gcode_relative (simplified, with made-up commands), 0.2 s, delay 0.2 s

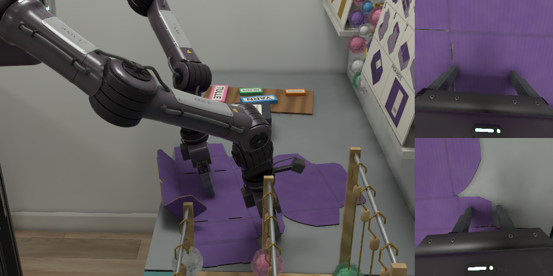R 595 -169 19, 25 10 -96, 6 -99 -9, 50. L 465 48 17, 22 0 -98, 1 -100 0, 110. Base. Camera 386 -1223 767, 6 89 -44, 100 -7 -2

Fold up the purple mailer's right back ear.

T1 G91 G1 X-0.1 Y2.7 Z6.5
T2 G91 G1 X0.0 Y0.0 Z0.0 A0.0 B0.0 C0.0 S110.0
